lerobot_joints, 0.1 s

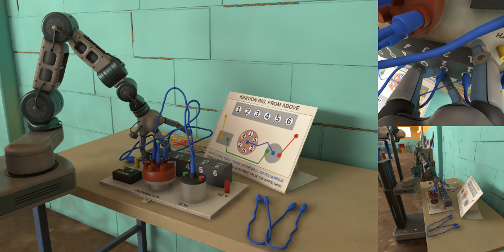R joints -45 92 12 132 -9 7 -100, 498 -148 92, 45 -24 -86, 55 84 5, 8, tips 0 -12 155, 97 0 156, 0 15 157, -97 0 156. Torso joints 577. Base. Camera -398 -1075 529, 71 65 -27, 67 -74 -2
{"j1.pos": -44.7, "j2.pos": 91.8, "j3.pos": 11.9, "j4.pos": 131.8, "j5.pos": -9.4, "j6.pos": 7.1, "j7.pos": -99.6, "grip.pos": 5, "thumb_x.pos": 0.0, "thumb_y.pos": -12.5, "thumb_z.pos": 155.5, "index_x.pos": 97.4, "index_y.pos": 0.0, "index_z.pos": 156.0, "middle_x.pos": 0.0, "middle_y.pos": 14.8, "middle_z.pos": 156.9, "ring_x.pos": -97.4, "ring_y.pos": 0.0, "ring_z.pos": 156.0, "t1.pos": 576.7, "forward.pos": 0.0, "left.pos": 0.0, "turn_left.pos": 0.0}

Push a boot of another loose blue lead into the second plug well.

{"j1.pos": -44.5, "j2.pos": 91.2, "j3.pos": 14.1, "j4.pos": 132.0, "j5.pos": -8.9, "j6.pos": 5.7, "j7.pos": -99.6, "grip.pos": 0, "thumb_x.pos": 0.0, "thumb_y.pos": 7.4, "thumb_z.pos": 143.4, "index_x.pos": 98.1, "index_y.pos": 0.0, "index_z.pos": 155.3, "middle_x.pos": 0.0, "middle_y.pos": -17.7, "middle_z.pos": 134.5, "ring_x.pos": -97.7, "ring_y.pos": 0.0, "ring_z.pos": 155.7, "t1.pos": 575.7, "forward.pos": 0.0, "left.pos": 0.0, "turn_left.pos": 0.0}
